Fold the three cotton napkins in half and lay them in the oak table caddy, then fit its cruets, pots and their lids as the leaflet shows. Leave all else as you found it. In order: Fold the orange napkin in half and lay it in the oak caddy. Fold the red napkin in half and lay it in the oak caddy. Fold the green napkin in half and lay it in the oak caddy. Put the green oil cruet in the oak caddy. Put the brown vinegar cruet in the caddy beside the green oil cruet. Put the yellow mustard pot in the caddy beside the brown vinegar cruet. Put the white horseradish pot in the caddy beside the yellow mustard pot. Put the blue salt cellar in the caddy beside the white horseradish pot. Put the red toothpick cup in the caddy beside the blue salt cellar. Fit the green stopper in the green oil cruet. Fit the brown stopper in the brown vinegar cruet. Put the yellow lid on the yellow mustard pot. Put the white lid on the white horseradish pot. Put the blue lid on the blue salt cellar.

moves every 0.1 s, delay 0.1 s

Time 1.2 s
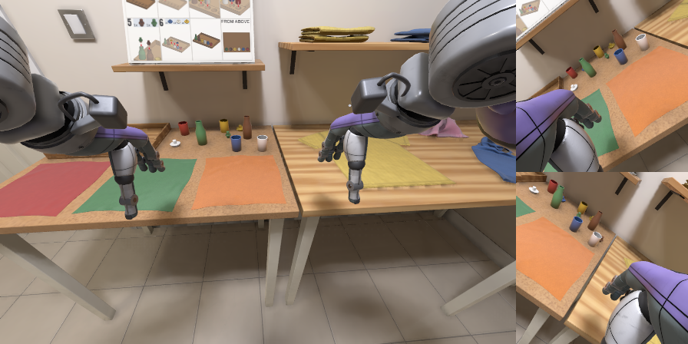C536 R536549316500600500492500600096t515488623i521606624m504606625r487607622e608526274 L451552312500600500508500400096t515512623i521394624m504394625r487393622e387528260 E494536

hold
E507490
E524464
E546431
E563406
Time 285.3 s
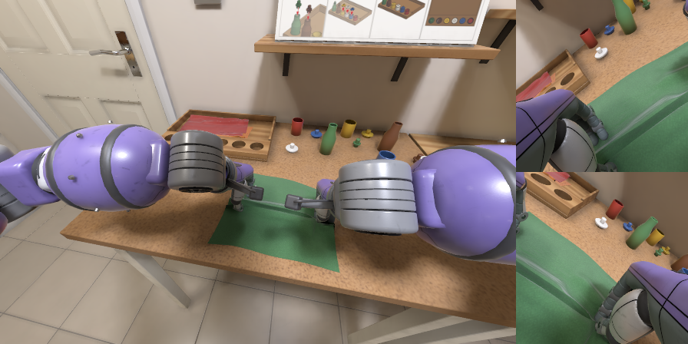C542 R534584308500600500525500597000t514548621i517557626m504553624r488550622e602533269 L491584321500600500472500404031t516474623i521428625m504427624r487430621e408542291 E508542

Lt500499500i500502500m500502500
Lt500496500i500503500m500503500
Lt500494499i500504500r500501500
Lt501488497i500507499m500505499r500502500
Lt501488497i499508499m500506499r500503500
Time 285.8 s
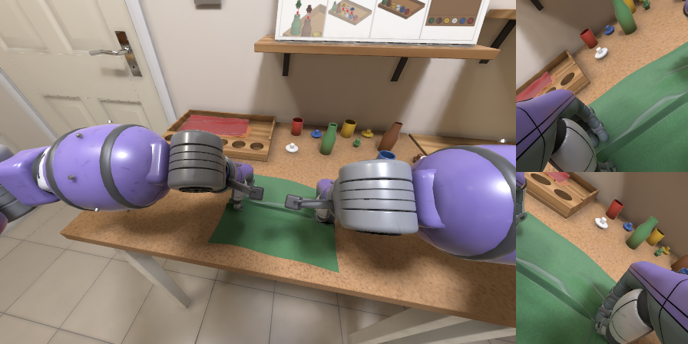C542 R534584308500600500525500597000t514548621i517557626m504553624r488550622e602533269 L491584321500600500472500404025t515471623i521432625m504429625r487433621e408542291 E508542

hold
Lt500493498i500505499m500504499r500503500
Lt500496500i500504500m500504500r500504500
Lt500497500
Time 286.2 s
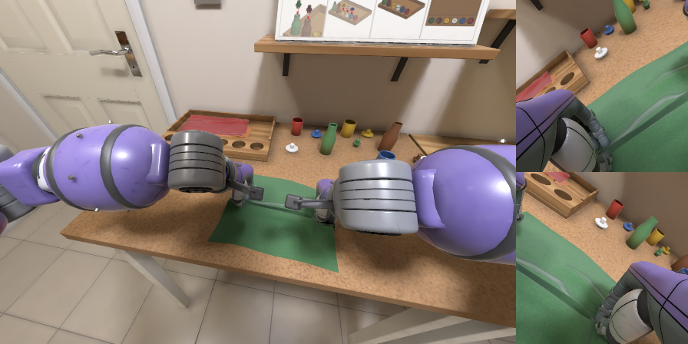C542 R534584308500600500525500597000t514548621i517557626m504553624r488550622e602533269 L491584320500600500472500404006t516459620i521440623m504436624r487436621e408542291 E508542

Lt500498500i500503499m500503500r500503500
Lt500498500i500503499m500503500r500504500
Lt500499500
Lt500497500i500503500m500502500
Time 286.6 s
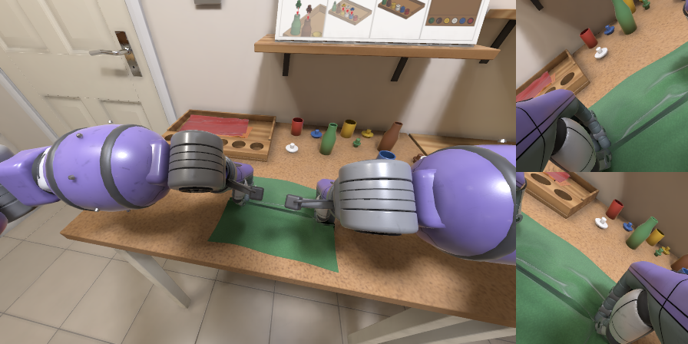C542 R534584308500600500525500597000t514548621i517557626m504553624r488550622e602533269 L491584321500600500472500404001t516457621i521442623m504440624r487441621e408542291 E508542

Lt500494498i500505499m500503499r500502500
Lt501491497i500507498m500504499
Lt501489495i500509497m500504499r500502500
Lt501486494i499511496m500505499
Lt502483492i499513495m500505498r500502500
Lt502481491i499514495m500506498
Lt502479490i499516494r500502500
Lm501506498
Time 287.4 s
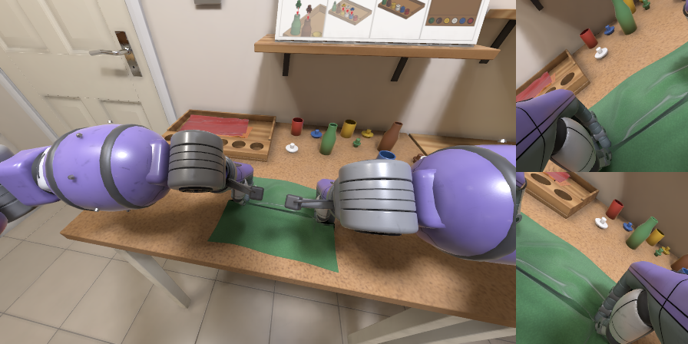C542 R534584308500600500525500597000t514548621i517557626m504553624r488550622e602533269 L491584321500600500472500404000t516456621i521442625m504445623r487445621e408542291 E508542

Lt502478489i499517493r500502500
Lt503478489i500518493m501507497
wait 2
Li499519492m500507497r500501500
hold
Lt502477488
hold
R501501500 Lm500507497
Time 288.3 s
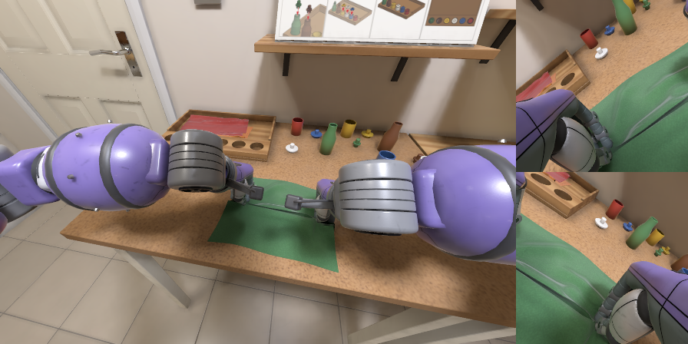C542 R534584308500600500525500597000t514548621i517557626m504553624r488550622e602533269 L491584321500600500472500404000t517455621i523443625m504446624r487448621e408542292 E508542

R501500500 L500498500
R500496500500501500500 L501494500
R500490500500503500500 L501490500r500501500
R499484500 L501485500
R499480501i502479491 L500480500i497517493
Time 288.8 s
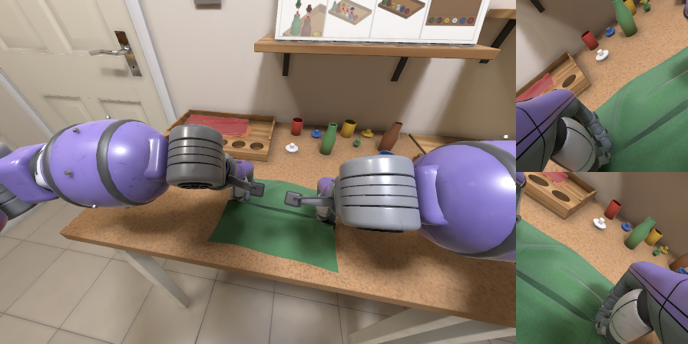C542 R534582308500600499527501596000t515549621i517557626m504554624r488550622e602532269 L491582320500600500472500404000t516455621i523444625m504447624r487448621e409541292 E508542

R500477503t502518490 L500476501
R500476504 L500476502500499500500
R500476505i494483492m500497499 L500476503i499518492
R500477506500499499500e498484501 L500477504500499500500i499518492e502485503
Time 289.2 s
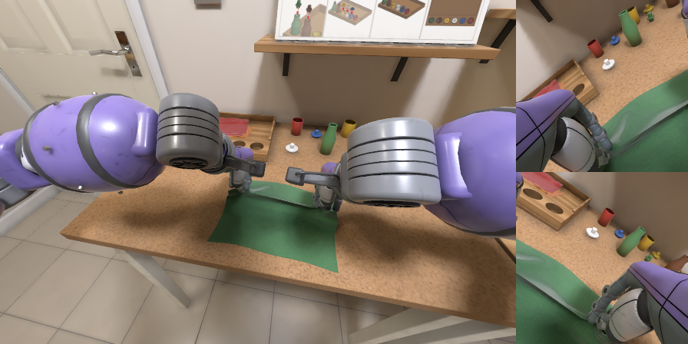C542 R534573309500600499527501596000t517555619i526550624m504549622r488550622e601527270 L491572321500600500473500404000t515455621i521444625m504447624r487449621e409536293 E508542

R500477507500498500500t503511494i496492496e500484499 L500477504500498500500t504477488m501507497
R500477507500498500500i498490495 L501477505i496513494r500501500
R501479508500498500500r500499500 L501478505500498500500
R501479509500498500500i498489495m501496498r500501500 L500479507
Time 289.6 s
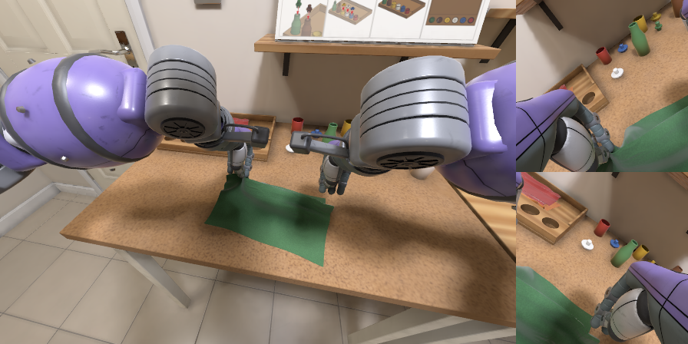C542 R534563311500600499525501597000t514559617i521547623m504549623r488550622e601520270 L492562322500600500475500403000t514452621i523448624m505446625r487449621e411531295 E508542

R501480510500498500500 L500480508500498500500t504483491
R501484509 L501484507t504485492i496511495m500506497
R501492505t503506497i498492496m500497499 L501492503500499500500
Rt502498502i499497498m500500501 L500499501m500507497r500499500
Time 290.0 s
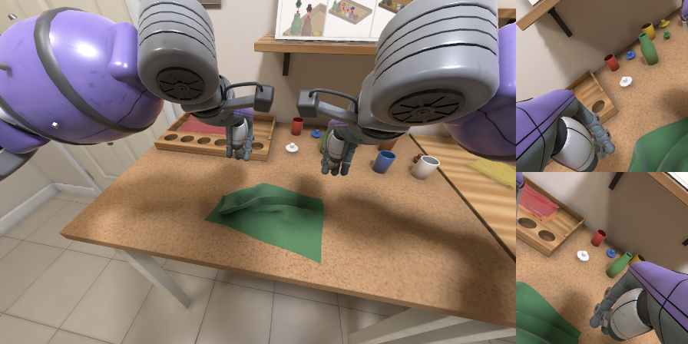C542 R533557316500600499523501597000t514559617i522548623m504549623r488550622e599520270 L490557326500600500477500403000t515447619i523450623m505448624r487450621e411530296 E508542

Rt500490505i500502499m500502501 Lt505484491i499514493
Rt500485507i501504501m500503502 L500500500
Rt499485506m500503502 Lt505486493i500512495m501506498 B496501500
Ri501503502 Lt504494496i501506498m501504499 B484504500
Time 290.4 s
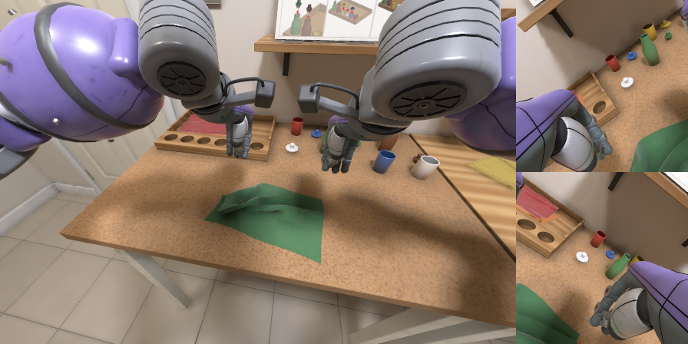C542 R533557316500600499523500597000t514558618i522549623m504550624r488551622e599520270 L490557326500600500477500403000t512448619i519450623m503447624r487449621e412530296 E508542

Rt498486505 Lt503502500i502500501m500501500 B468509499
Rt498486504i501503502 Lt500511502i500496502m500499501 B457512498
Rm499503502 Li500496502 B456512498
Rt497486504i501503502 Li500497501 B464510499
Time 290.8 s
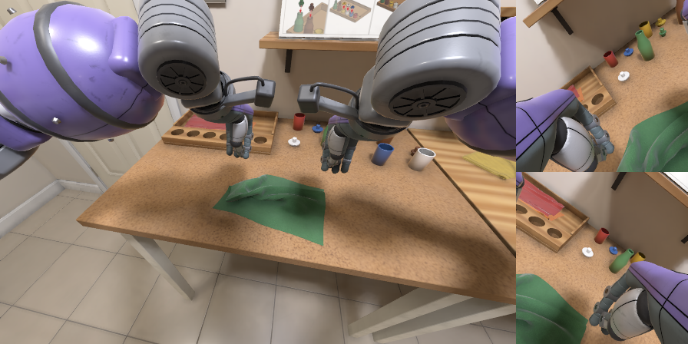C542 R533557311500600499522501597000t514557618i523550624m504549624r488551622e600520266 L491557321500600500478500402000t514450619i522449625m503448624r487449621e412530291 E508542

Ri502503502 Li501498501 B479505500
Rt497487504 Lt499511502i500502500m500501501
Lt500506502m500502501
Rt496488504
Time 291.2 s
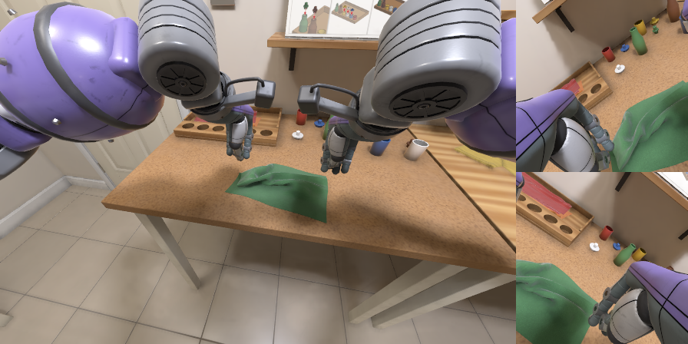C542 R534556313500600500523500597000t514555617i524549625m503548624r488551622e601519268 L492555323500600500478500403000t513459621i523446626m503447625r487449621e413529294 E508542

Rt496488504i502504502 Lt501502502i499502500
Lt501500501
Lt501499501
Lt501497500m500501499
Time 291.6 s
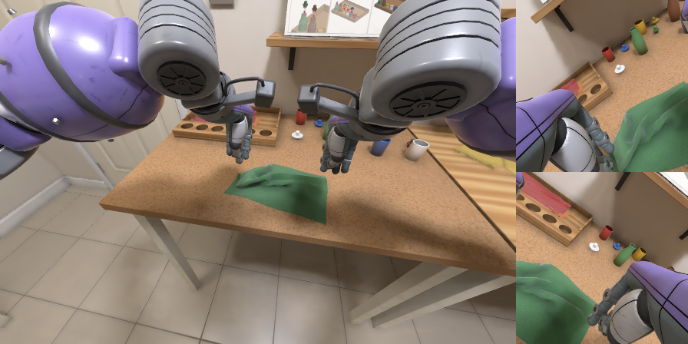C542 R532558315500600500523500597000t514554617i525550626m503548624r488551622e599521269 L490557325500600500478500403001t514465624i522448626m503449626r487449621e411530295 E508542

Rt495489503 Lt501496500i499501499
Ri501503500
Lt501497501
Lt501497501
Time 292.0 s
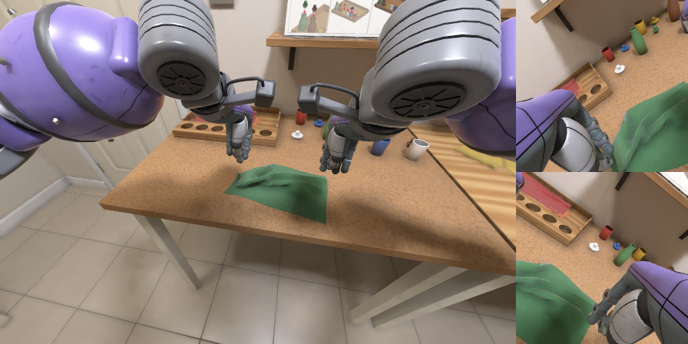C542 R532558315500600500523500597000t514552617i526551626m503548624r488551622e599521269 L490557325500600500478500403000t514461624i521449625m503450625r487449621e411530295 E508542

L499500500t500496500i500501500
R500500501500501500500t495491503i499500501m499505502r500501500 L499500500501501500500t500502500i500496500m501495500r500495500
R499501502500502500500t495490503i498501501m500506502r500504500 L498501499
R499502503500503500500t495484503i498506501m500509502r500508500 L497502499501501500500t500504500i500494500m500494500r500494500
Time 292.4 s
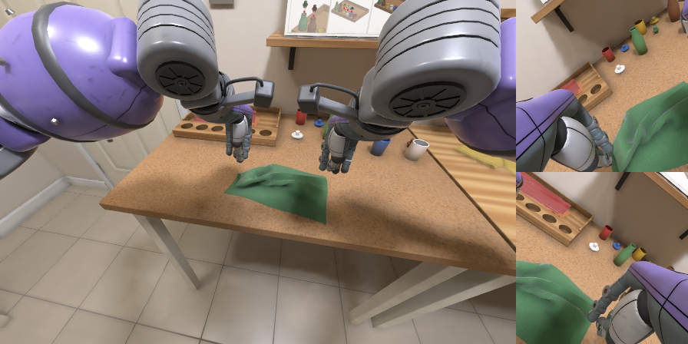C542 R532558315500600500523500597000t514547619i526554626m503551625r488551622e599521269 L490557325500600500477500403000t515459625i521448626m504449625r487448621e411530295 E508542

R499503503500503500500t499487502i499509500m500508500r500508500 L496503499502502499500i500497500
R499505503500503500500t501492502i499506499m500506499r500507500 L496505499t500503500i500497500m500497500r500497500
R498507502500503500500t503494502i499509500m501506499r500508500 L496507499501502500500i500499500
R499508502500503500500i499504499r500505500 L496508500501502500500t501502500i500498500m500498500r500498500
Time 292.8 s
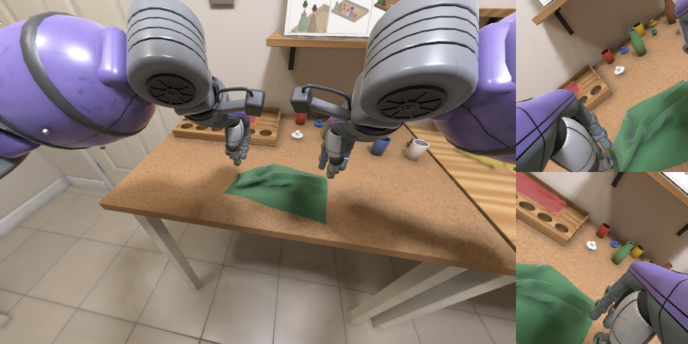C542 R532559316500600500527500596013t510532622i524560627m503560626r488559621e597521271 L488559324501600503475503403005t514463625i521443625m504443625r487442621e408532293 E508542

R499509503t503495501i499507499m501506500r500507500 L497509500502502500500
R499510503501502500500i498503499r500504500 L497511499t500502500i500498500m500498500r500498500
R499512502500502500500t502495501i499506500m500506500r500506500 L497513499501501500500
R499513501500502500500i499504500 L497513499501501499500
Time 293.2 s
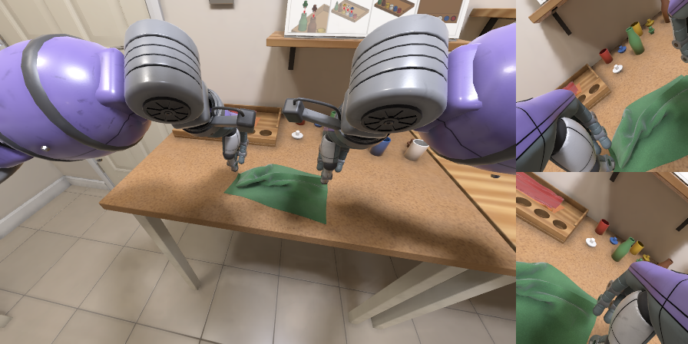C542 R531563317500600500531500595025t513527623i523567626m504566626r488567621e596523272 L487563324501600505473505404009t515465625i521441625m504441625r487440621e406534292 E508542

R499514501500502500500t501495501i500506500m500506500r500505500 L498514500t500501500i500499500m500499500
R500514501 L498515500501501500500
R500515501500501500500t500495500i500505500m500505500r500505500 L499515500
R500516501t501497500i499502500 L499516499
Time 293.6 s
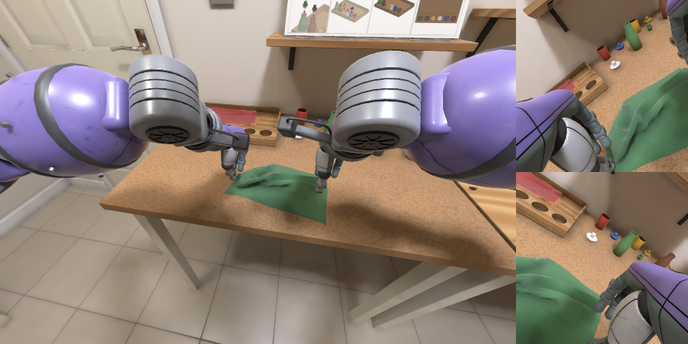C542 R531569318500600500533500594036t514522624i522573626m504573626r488572621e596526273 L486569324502600506471506404012t515467625i521440625m504439625r487439621e404538290 E508542

R499517501t501495500i499504500m500504500r500505500 L499517499
R500519500t501497500r500503500 L499520500
R500523500t500495500i500504499m500504499r500504500 L500523500e498509497
R500524500t500497500 L500524500e498508497
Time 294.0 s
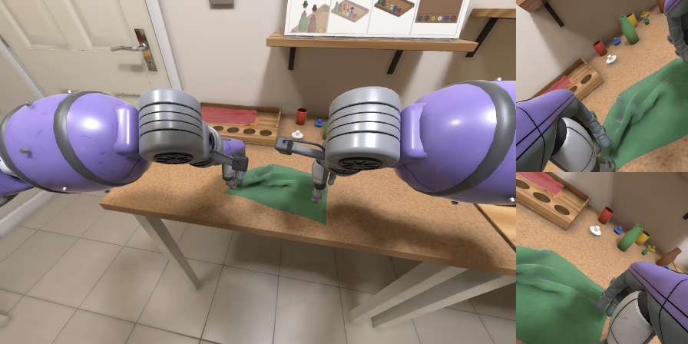C542 R531576318500600500534500594045t515517624i521577626m504577626r488578621e595530273 L485576324502600506471506405012t515467625i521439625m504439625r487439621e403542289 E508542

R500522500t500497500i500503500m500503500r500503500 L500522500
R500517500 L500517501
R500511500r500501500 L500511501
R500505500 L501505501
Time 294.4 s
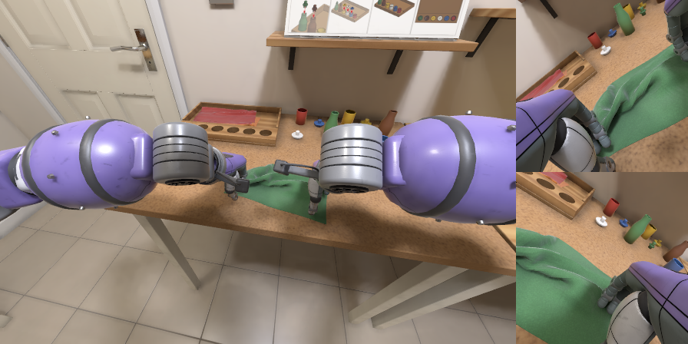C542 R531585318500600500534500594052t515514624i521580626m504580625r487581621e595535273 L485585324501600506471506404012t515467625i521439625m504439625r487439621e402545288 E508542

hold
L500500501
hold
R500500500
hold
